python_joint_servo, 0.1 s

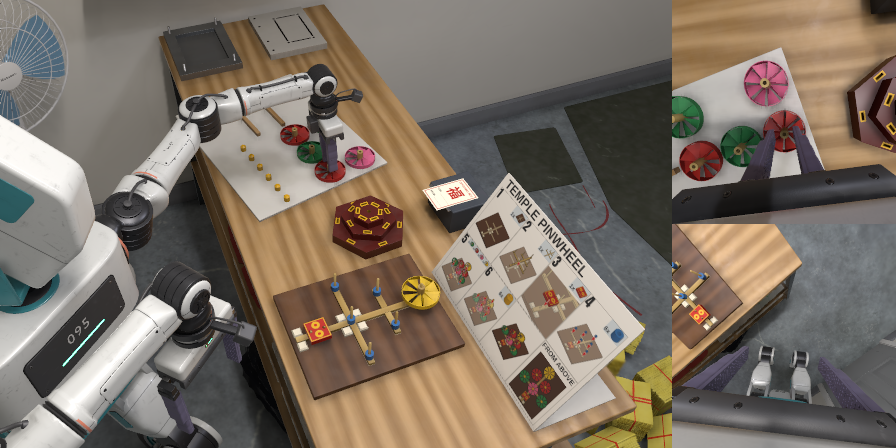R joints 121 7 -87 86 -59 98 -98, 372 32 236, 0 0 -100, 0 -100 0, 128. L joints 73 102 -75 51 94 -87 -2, 199 805 47, 5 5 -100, 74 -68 0, 33. Torso joints 257. Base. Camera 782 -336 1160, -31 62 -73, 90 44 0
right.servo_j([2.119, 0.122, -1.527, 1.507, -1.030, 1.704, -1.707])
right.gripper.move(0.128)
left.servo_j([1.274, 1.777, -1.311, 0.898, 1.637, -1.513, -0.041])
left.gripper.move(0.033)
torso.move(0.257)
base.move(0.000, 0.000, 0.000)

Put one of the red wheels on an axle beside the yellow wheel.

left.servo_j([1.270, 1.780, -1.351, 0.908, 1.667, -1.479, -0.037])
